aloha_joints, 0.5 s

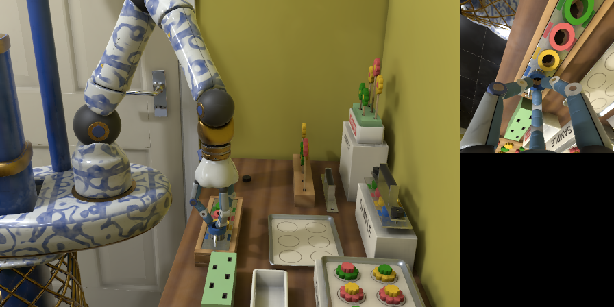R joints -6 22 -58 126 27 45 -50, 308 -244 80, 0 1 -100, 94 -34 0, 16, tips 0 -17 146, 13 8 146, -14 8 146. Torso joints 472. Base. Camera 155 -1160 608, 18 91 -38, 98 -20 0
[-0.101, 0.380, -1.010, 2.204, 0.465, 0.794, -0.872, 0.11, 0.000, -0.017, 0.146, 0.013, 0.008, 0.146, -0.014, 0.008, 0.146, 0.472, 0.000, 0.000, 0.000]

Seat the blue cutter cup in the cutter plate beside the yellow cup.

[-0.074, 0.401, -0.984, 2.210, 0.493, 0.774, -0.896, 0.13, 0.000, -0.017, 0.146, 0.015, 0.008, 0.147, -0.015, 0.008, 0.146, 0.472, 0.000, 0.000, 0.000]
